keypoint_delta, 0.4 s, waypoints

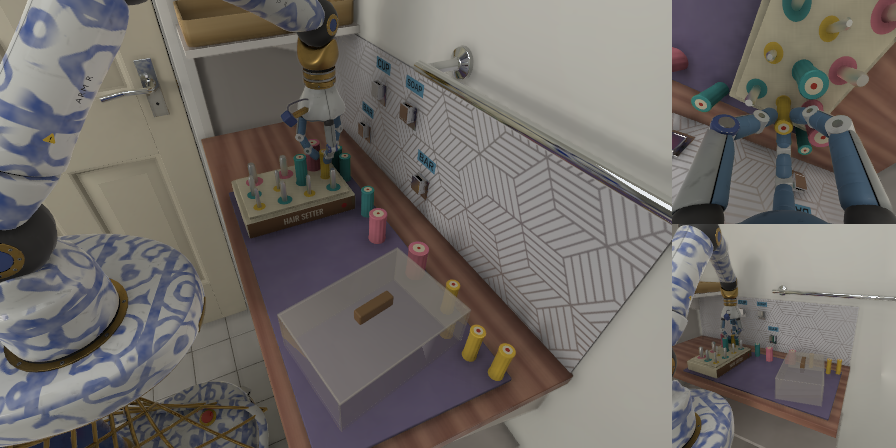R -39 412 695, 0 100 1, -37 -1 93, 17, tips 0 -17 146, 14 8 146, -14 8 146. Base. Camera 523, -2 66 75, 100 3 0

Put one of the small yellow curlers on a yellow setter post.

R500500500503501493498501507t500495500i504502500m496502500 B500500500
